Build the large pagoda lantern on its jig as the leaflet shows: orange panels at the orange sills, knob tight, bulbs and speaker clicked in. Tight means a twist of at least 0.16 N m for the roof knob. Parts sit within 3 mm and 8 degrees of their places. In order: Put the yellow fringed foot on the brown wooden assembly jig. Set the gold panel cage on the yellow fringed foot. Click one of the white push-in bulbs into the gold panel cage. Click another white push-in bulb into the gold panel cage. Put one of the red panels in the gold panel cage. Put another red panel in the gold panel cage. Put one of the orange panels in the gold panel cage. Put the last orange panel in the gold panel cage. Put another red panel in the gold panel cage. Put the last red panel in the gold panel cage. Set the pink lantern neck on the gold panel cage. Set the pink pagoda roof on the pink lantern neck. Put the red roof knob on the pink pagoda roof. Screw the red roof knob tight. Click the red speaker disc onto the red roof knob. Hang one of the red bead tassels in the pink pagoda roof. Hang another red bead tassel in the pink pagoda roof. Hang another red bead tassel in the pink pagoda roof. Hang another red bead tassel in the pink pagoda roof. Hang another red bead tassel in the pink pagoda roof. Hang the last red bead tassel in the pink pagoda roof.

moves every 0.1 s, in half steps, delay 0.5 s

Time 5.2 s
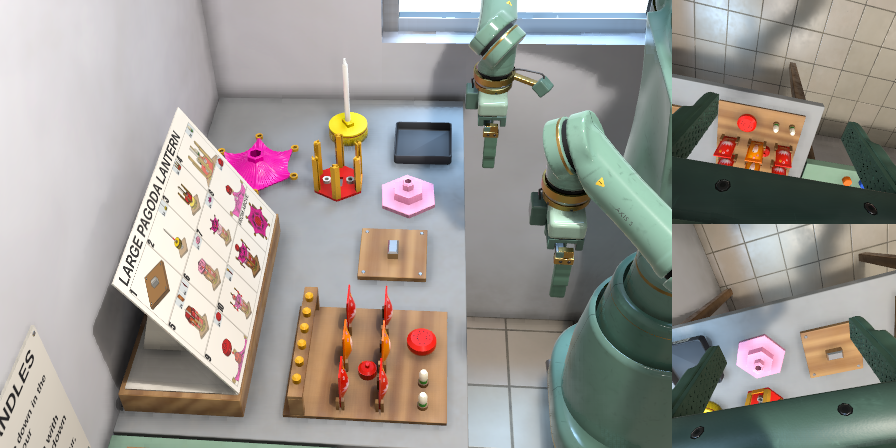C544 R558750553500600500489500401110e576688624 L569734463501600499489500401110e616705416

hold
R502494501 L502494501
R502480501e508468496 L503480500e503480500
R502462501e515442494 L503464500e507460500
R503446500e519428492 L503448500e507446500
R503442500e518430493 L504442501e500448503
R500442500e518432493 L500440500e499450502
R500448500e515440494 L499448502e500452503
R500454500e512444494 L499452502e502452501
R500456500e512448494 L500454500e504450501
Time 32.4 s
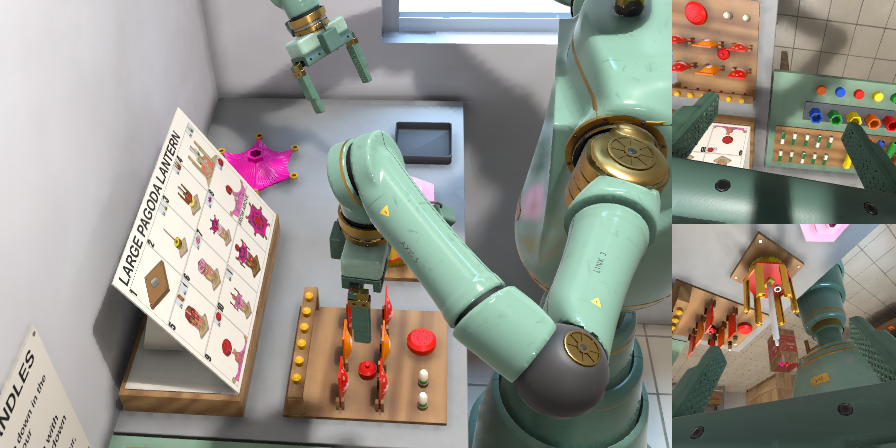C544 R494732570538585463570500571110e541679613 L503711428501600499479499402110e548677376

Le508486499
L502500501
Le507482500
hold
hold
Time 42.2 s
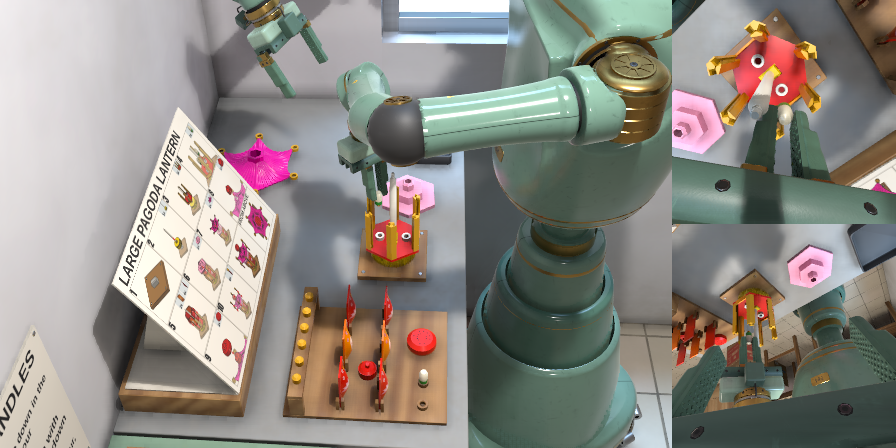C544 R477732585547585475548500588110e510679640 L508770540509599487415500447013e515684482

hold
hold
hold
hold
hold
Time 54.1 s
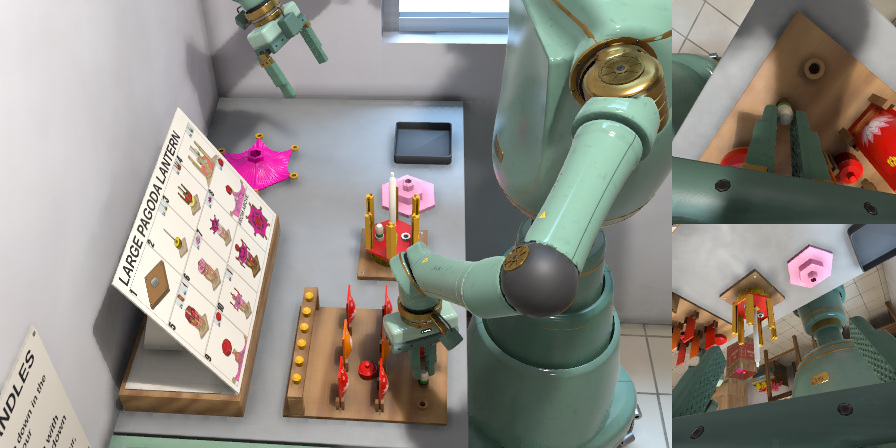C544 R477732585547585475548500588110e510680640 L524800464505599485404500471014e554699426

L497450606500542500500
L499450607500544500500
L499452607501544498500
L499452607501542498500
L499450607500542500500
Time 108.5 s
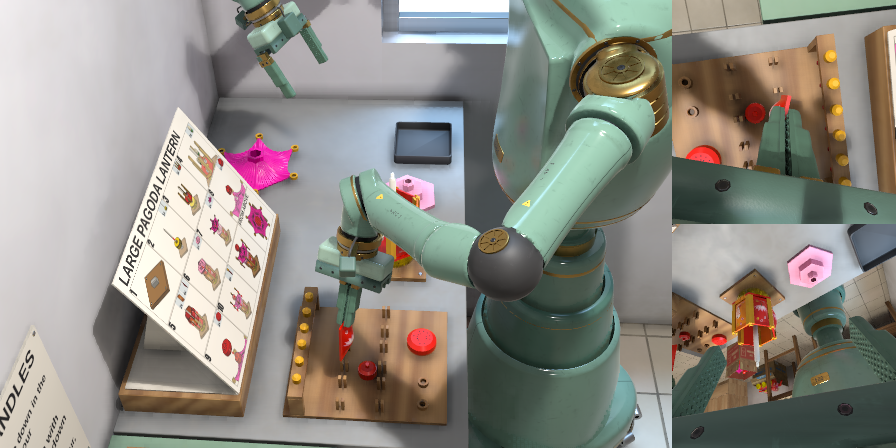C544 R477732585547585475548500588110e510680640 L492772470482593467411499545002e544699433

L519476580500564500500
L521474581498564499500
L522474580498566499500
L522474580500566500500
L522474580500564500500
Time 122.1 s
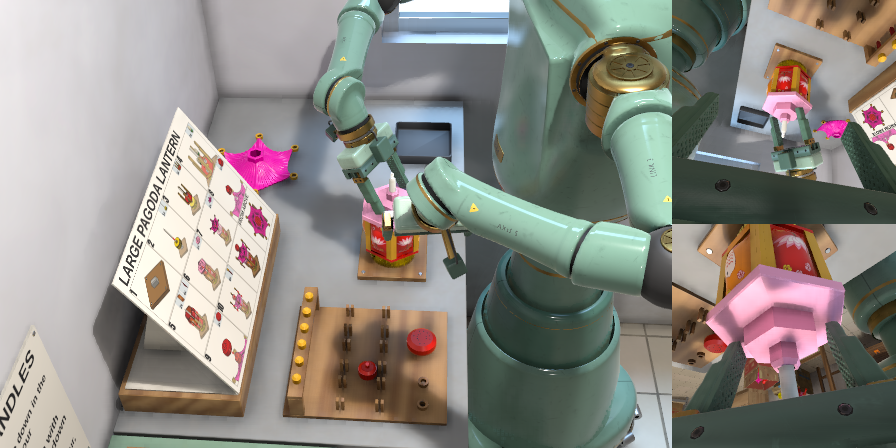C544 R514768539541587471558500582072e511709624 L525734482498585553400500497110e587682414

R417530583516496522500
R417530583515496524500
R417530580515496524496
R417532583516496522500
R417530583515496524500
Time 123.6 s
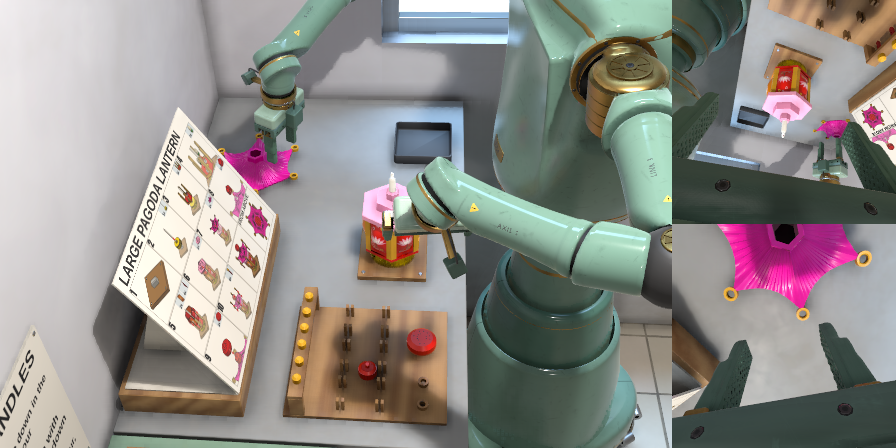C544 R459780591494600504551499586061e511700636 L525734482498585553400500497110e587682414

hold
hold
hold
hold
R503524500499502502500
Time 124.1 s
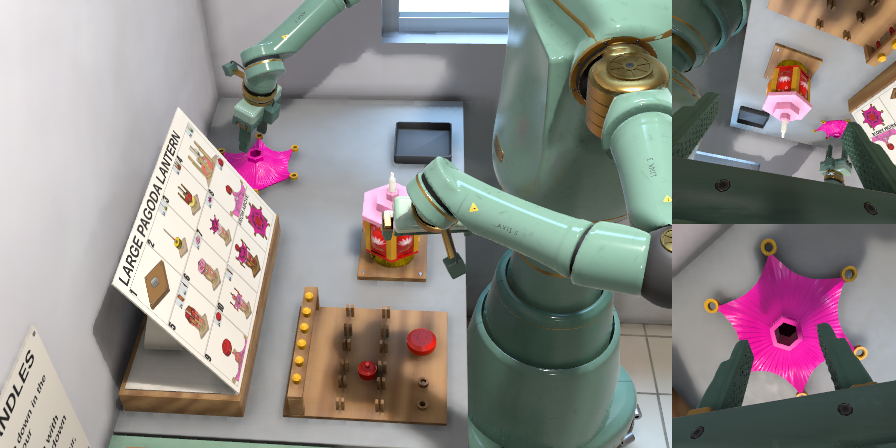C544 R442786607478597513549500587058e512704634 L525734482498585553400500497110e587682414

R506546499
R504552498
R500540500
R502524501
R502508501
hold
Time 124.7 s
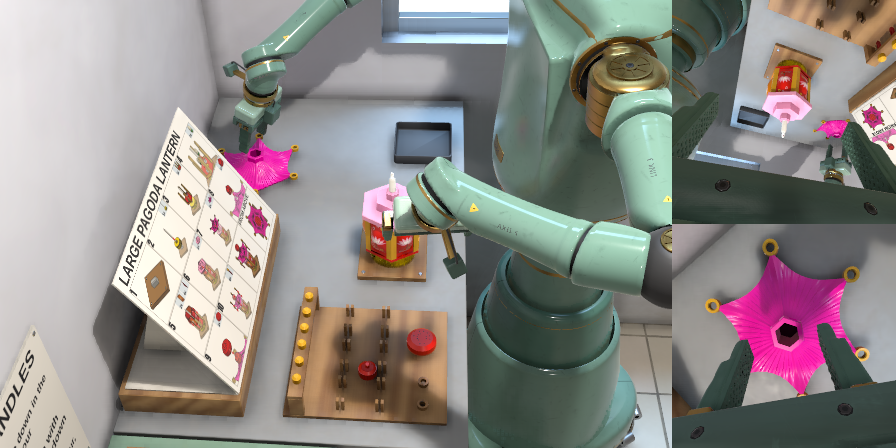C544 R443787607477597512549500587058e512705634 L525734482498585553400500497110e587682414

hold
R500500500500500500460
R500500500500500500460
R501498498500500500460
R501498498500500500467
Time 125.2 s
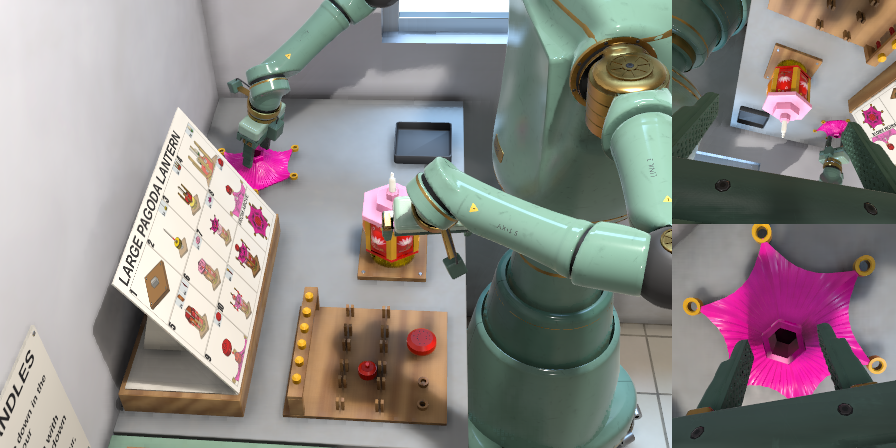C544 R443796607477597512549501587058e513710630 L525734482498585553400500497110e587682414

hold
hold
hold
hold
R500470500
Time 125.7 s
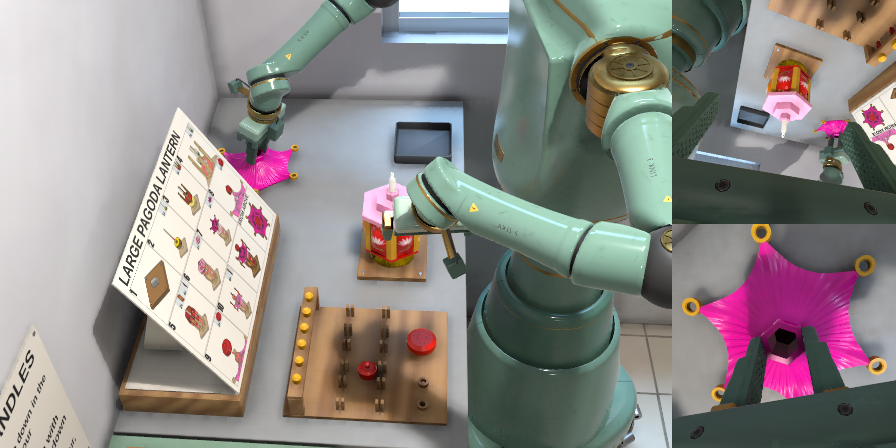C544 R443796607477597512549501587033e513710630 L525734482498585553400500497110e587682414

R500438500
R503414500
R506408495
R516406485
R528412473498502499500
R541422459
R553430447501502498500
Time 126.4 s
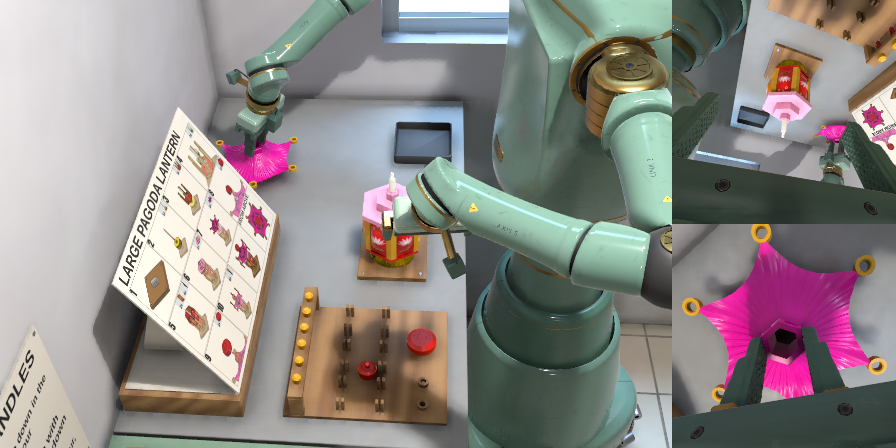C544 R443788607477596512549501587033e512707633 L525734482498585553400500497110e587682414

R567442435501502498500
R576450427
R579456422501502498500
R579458422
R579458422498504499500
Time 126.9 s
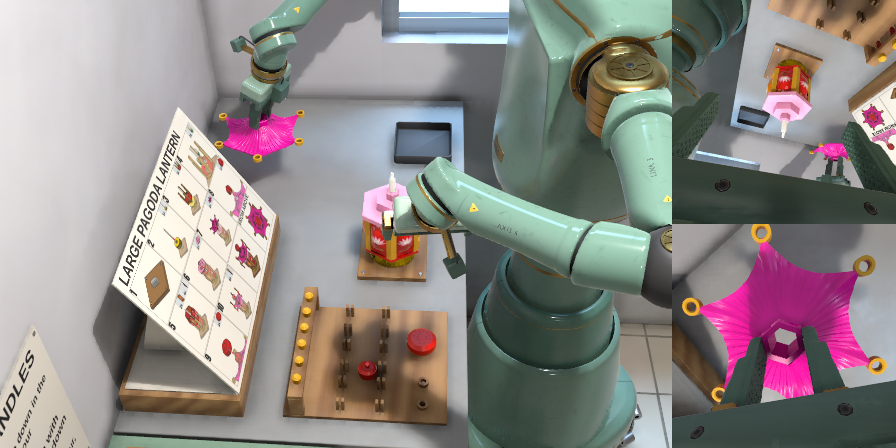C544 R450767600477596512550501587033e512693642 L525734482498585553400500497110e587682414

R579458422
R581458421
R581458421501502498500
R581458421
R581458421501502498500
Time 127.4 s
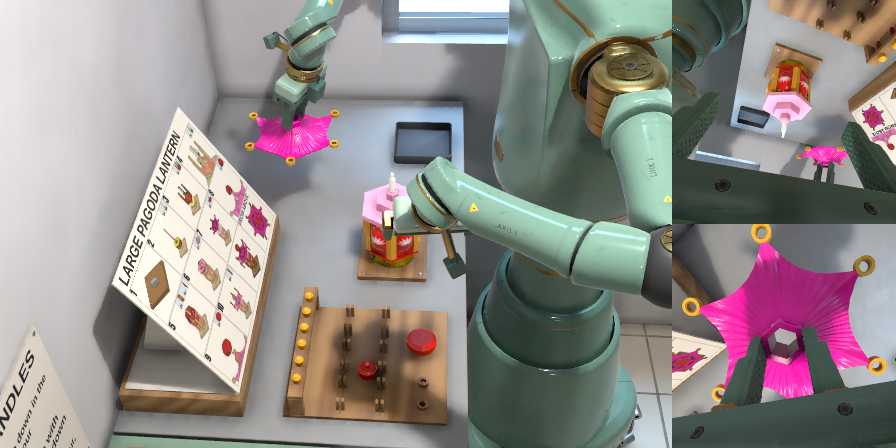C544 R469754581477596513551500586033e510684639 L525734482498585553400500497110e587682414

R581458421500502500500
R581458421
R579460422500502500500
R577468425
R559500442
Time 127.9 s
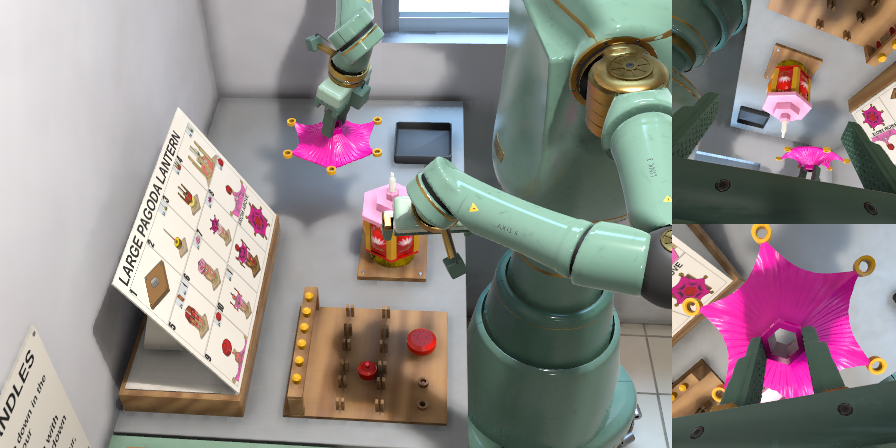C544 R488745564478596514553500585033e507679627 L525734482498585553400500497110e587682414

R538530463
R516530485
hold
hold
hold
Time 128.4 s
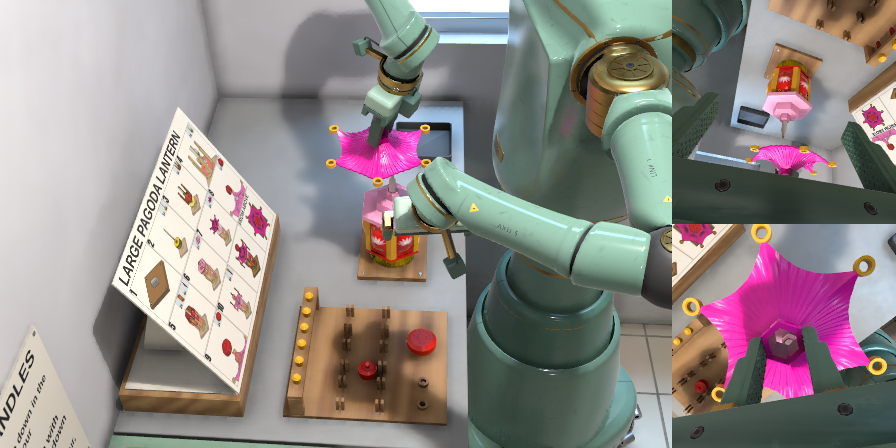C544 R510735542478596515554500584033e506673606 L525734482498585553400500497110e587682414

R504508498
R507518498
R507534498
R503546500
R502550501
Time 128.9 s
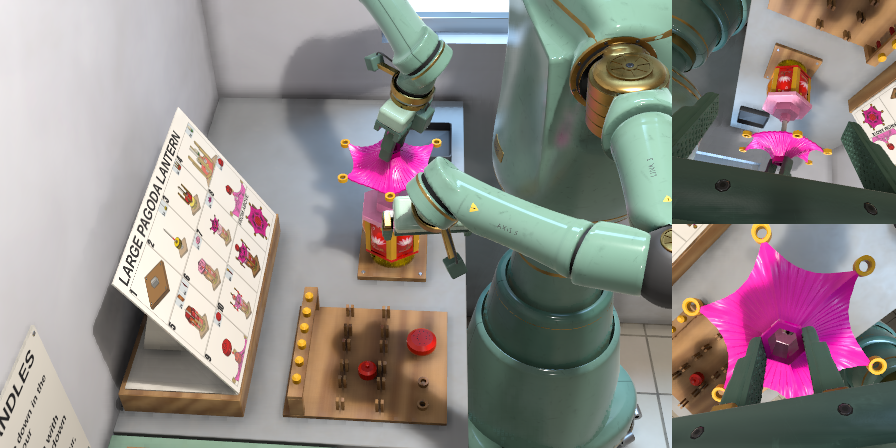C544 R514739539478596514554500584033e506677600 L525734482498585553400500497110e587682414

R502546501
R502536501
R500528500
R502524501
R502522501
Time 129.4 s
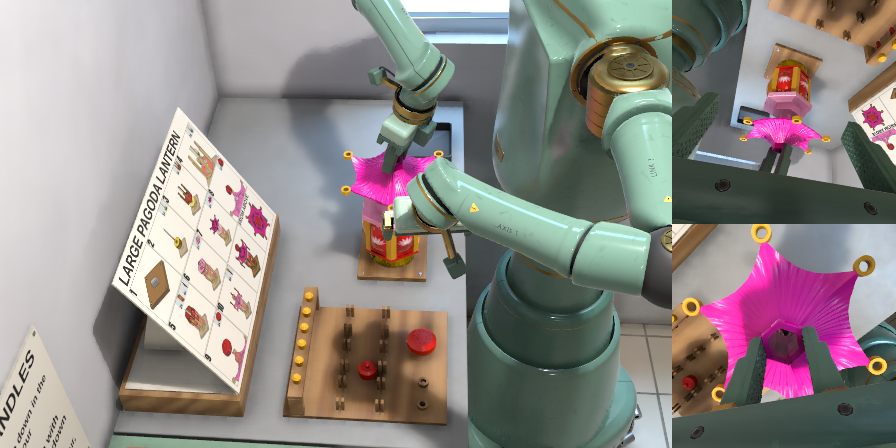C544 R514747538478596515554500584033e506681599 L525734482498585553400500497110e587682414

R500512500
R500504500
hold
hold
R502502501500500500517
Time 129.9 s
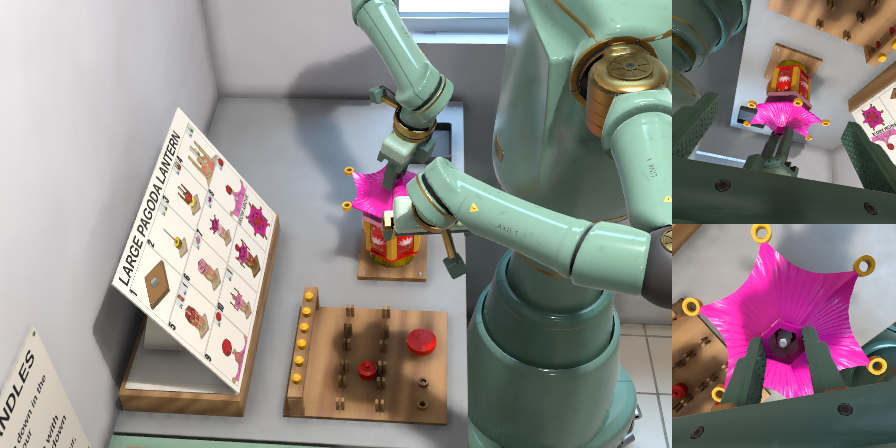C544 R514756538478596515554500584033e507687598 L525734482498585553400500497110e587682414

hold
hold
hold
R500486500 L494510498497492500495
R497462500 L485530494491480498500
R486452512500504500500 L474554488485466496491
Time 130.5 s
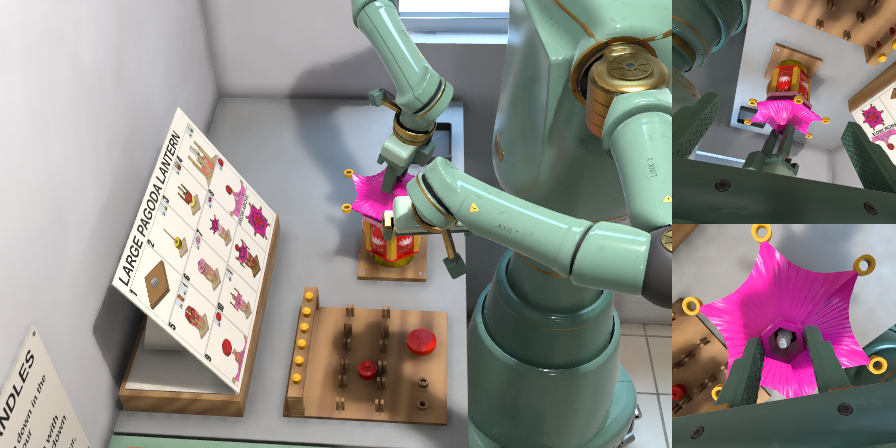C544 R514757538478596514554500584038e507688598 L525734482498585553400500497110e587682414

R466460535500512500500 L464574485481454495500
R446474557500520500500 L459586481478446493490
R429482574500526500500 L457592480476442492500
R423486582500530500500 L459594479476440489491e436520514
R420486585502532501500 L460594480477440487500
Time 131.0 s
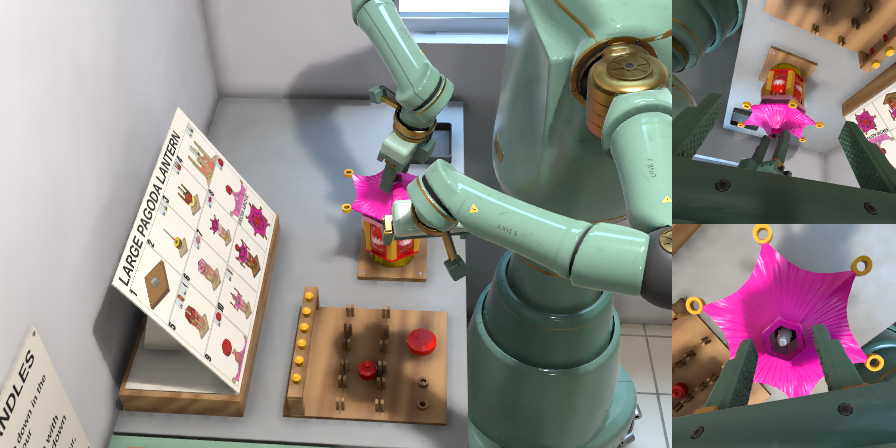C544 R514756539478596514554500584050e507686599 L524736482496586551400500493105e587683414

R420486585502532501500 L459592479479440484490
R419486584500530500500 L463594479482440481500
R419486584500530500500 L465592481483440479491
R420486585502530501500 L466590482486442479500
R421486583502530501500 L469578484489448482495
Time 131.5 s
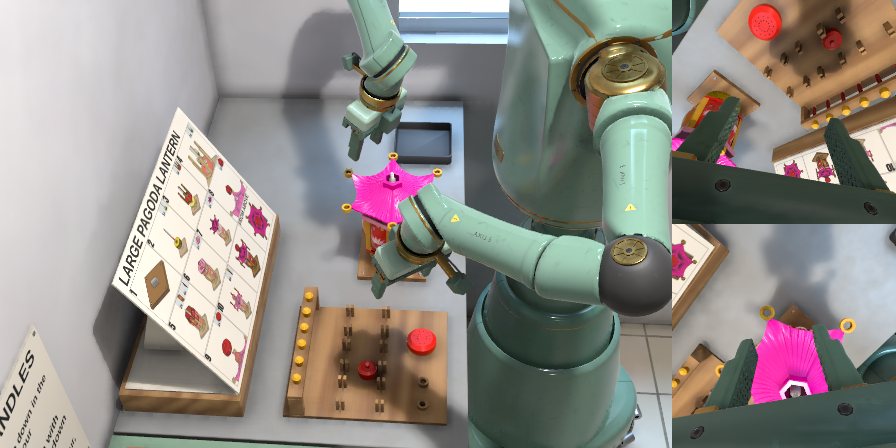C544 R500747553481597518569500573050e505681614 L514759477484595528415501447077e576687416

R420486582502530501500 L477564487492458484500
R428488576502528501500 L485542494494472491500
R439490564502524501500 L494518498496486495500
R459492544502516501500 L498502499
R481494521
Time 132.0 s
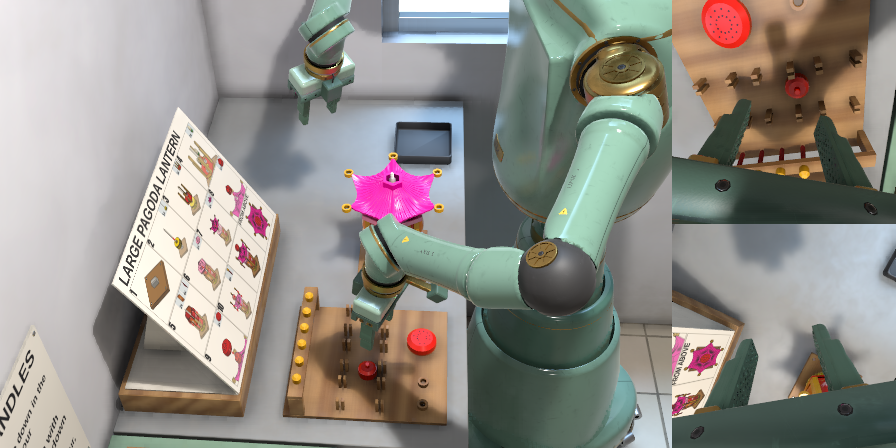C544 R479744575487597522586500551050e507679630 L504783472493600505454501411058e556696424

R496496505499502502500
hold
hold
L503518500
R501500498 L504536498e494512508
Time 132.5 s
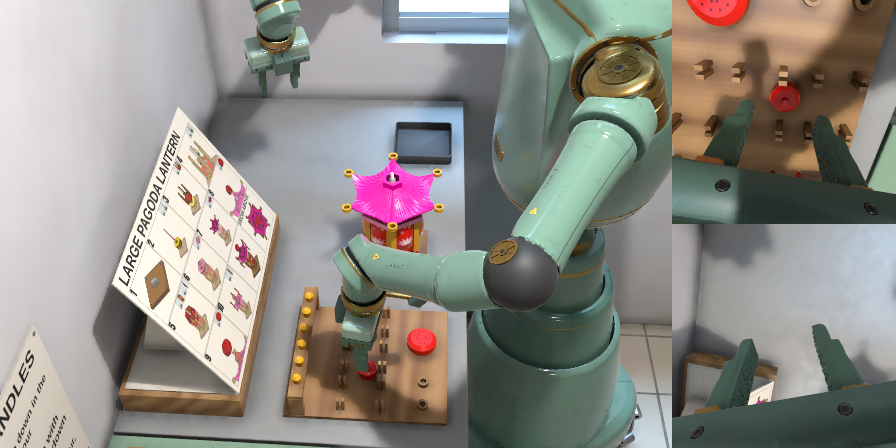C544 R461741592492596525595499531050e509677635 L501793470501600500474500403053e549701430

L503546500
L500546500
L500540500
L501530498
L500516500
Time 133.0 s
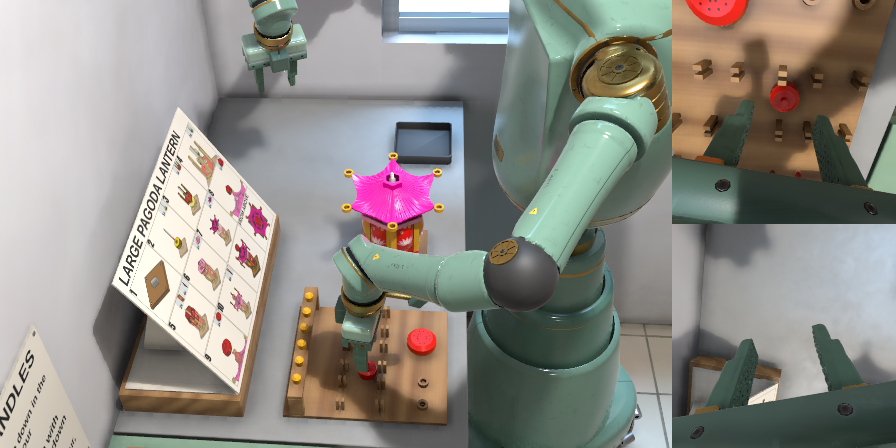C544 R461741593492597525596500530050e509677636 L501793470500600500474500403053e549702430

hold
hold
L502498501500500500460
L502498501500500500460
L500498500500500500460
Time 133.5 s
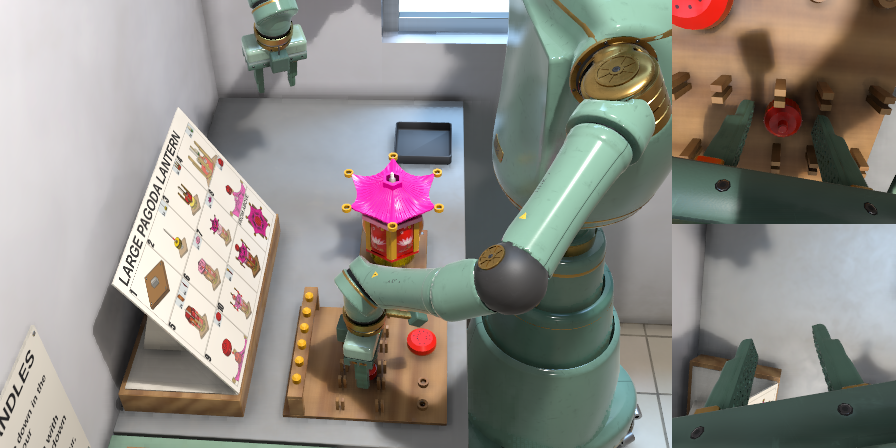C544 R461741593492597525595500530050e509677636 L501804470501600500474500403053e547707433

L500498500500500500490
L500498500500500500490
L502500501500500500490
hold
L501500498
